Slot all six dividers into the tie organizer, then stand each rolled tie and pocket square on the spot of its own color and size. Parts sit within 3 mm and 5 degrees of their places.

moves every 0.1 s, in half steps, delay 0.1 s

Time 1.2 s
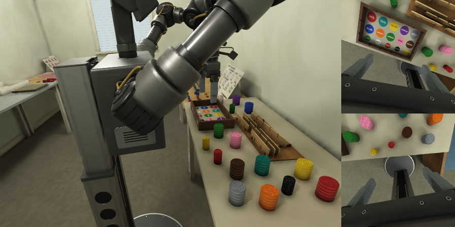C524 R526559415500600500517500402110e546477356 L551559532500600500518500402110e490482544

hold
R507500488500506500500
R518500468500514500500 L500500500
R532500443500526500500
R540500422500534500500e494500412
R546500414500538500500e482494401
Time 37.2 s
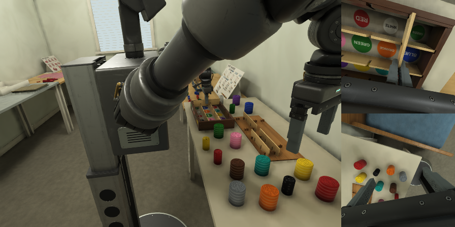C524 R566558335500600500415500448110e523483291 L551627570504600500496500600004e493534570

L498510501
L498508499
L496508499
L498512501
L498514501501500502500
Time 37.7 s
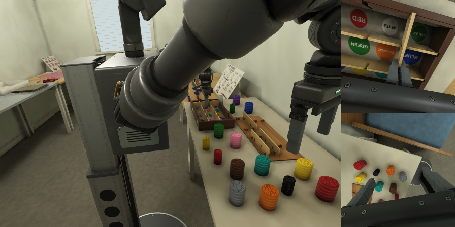C524 R566559335500600500415500448110e523483291 L551630570504600500496500600004e493535570

L500518500499500504500
L500518500499500504500
L500516500
L500510500501500502500
hold
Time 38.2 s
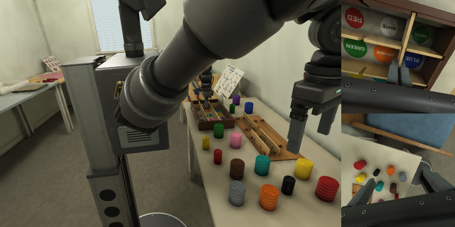C524 R566559335500600500415500448110e523483291 L551634571501600500496500600004e496537569

hold
hold
L500500500500500500510
hold
hold
L500500500
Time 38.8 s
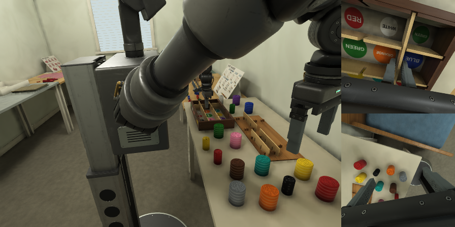C524 R566559335500600500415500448110e523483291 L551634571501600500496500600014e496537569

hold
L500500500501500502500
L500490500
L500476500
L499452498
L499426498
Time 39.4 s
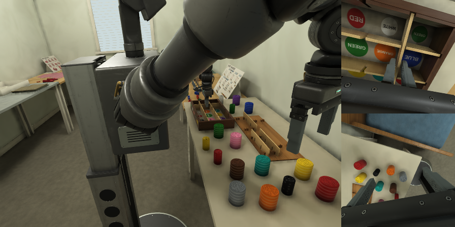C524 R566559335500600500415500448110e523483291 L551630571500600500496500600014e496535569

L507422479500508500500
L519440444500520500500
L530468415499530502500
L535486398499534502500
L536498394500534500500e555486474
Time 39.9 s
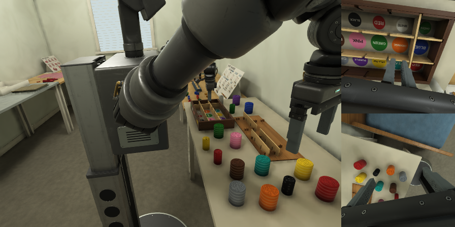C524 R566559335500600500415500448110e523483291 L556617556499600500514500599014e500529567

L537500391500536500500e561484468
L536500394500536500500e566486462
L536500392498536501500e567486458
L536500394498536501500e568490453
L536500394498536501500e570492447
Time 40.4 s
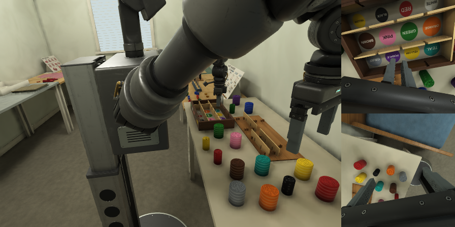C524 R566559335500600500415500448110e523483291 L566617528500600500545500589014e517526556

L536500394500536500500
L536500392500536500500
L536500392499536498500
L536500394498534499500
L536498394498534501500
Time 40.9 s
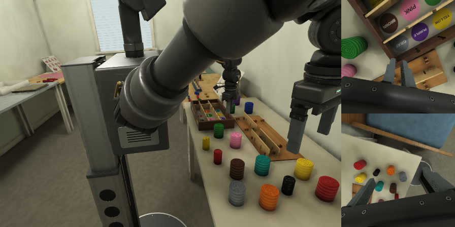C524 R566559335500600500415500448110e523483291 L575617500500600500571500571014e535525540

L537498396500536500500
L534500394500536500500e555492409
L536500392500536500500
L536498394500536500500
L536500394499536498500
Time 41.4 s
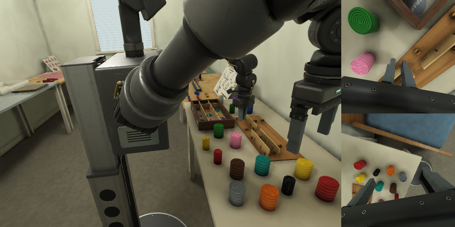C524 R566559335500600500415500448110e523483291 L585617473499600501589500545014e549524516

L536500394499536498500
L536500394500536500500
L535502396500534500500
L535506396499534498500
L528518417499530498500
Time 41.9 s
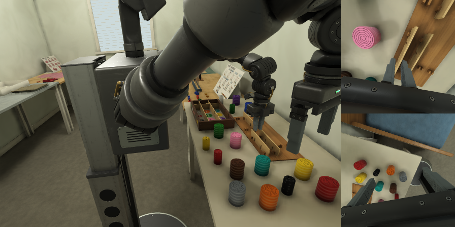C524 R566559335500600500415500448110e523483291 L594617446500600501599500515014e556525488

L517534451498522501500
L508534483500512500500
L501520498
L500504500499502498500
hold
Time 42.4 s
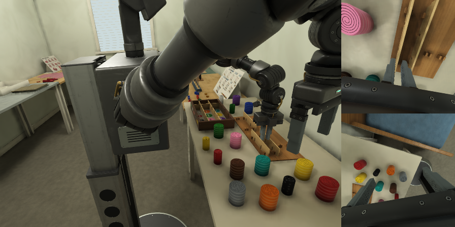C524 R566559335500600500415500448110e523483291 L596623439500600501600500503014e557529480

hold
L499512517
L499524534
L498538544
L499544546
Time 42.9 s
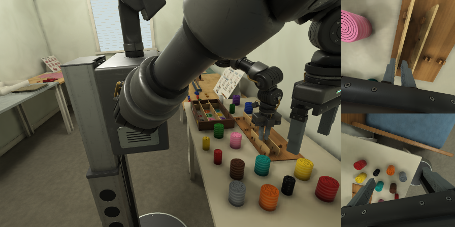C524 R566559335500600500415500448110e523483291 L596627444500600501600500503014e557531484

L497544534
L500536521
L498524509
L499512504
L501504502
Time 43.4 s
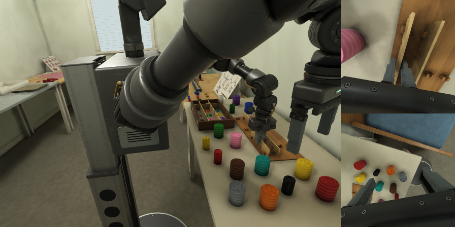C524 R566559335500600500415500448110e523483291 L596635449500600500600500503014e558537488

hold
hold
L500500500498500501486
hold
hold
hold
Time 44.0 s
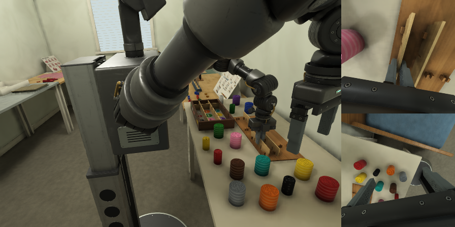C524 R566559335500600500415500448110e523483291 L596636450500600500600500503004e558537488

hold
hold
L500476500
L499450502500498500500
L493428512502494499500
L486426525500486500500
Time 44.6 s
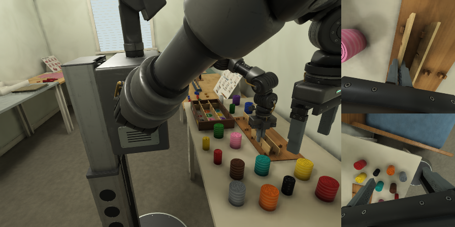C524 R566559335500600500415500448110e523483291 L596629450500600500600500504004e557531491

L476444546500476500500
L467474566501466502500
L461494576501460502500
L462498578500460500500e476494582
L461500576500460500500
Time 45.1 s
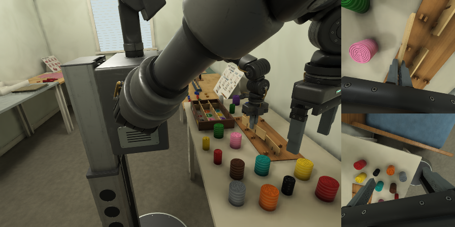C524 R566559335500600500415500448110e523483291 L589620464500600500595500530004e552526509

L461500576500460500500
L461500576501460502500
L461500576499460502500
L461500576500460500500
L461500576500460500500
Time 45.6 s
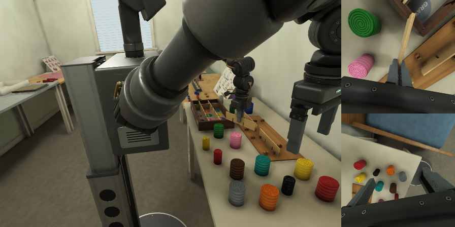C524 R566559335500600500415500448110e523483291 L579620484500600500578500562004e543526530

L461500576500460500500
L463500575500460500500
L463500575501460502500e451500560
L461498576501460502500e448498557
L461498576500460500500e443500556
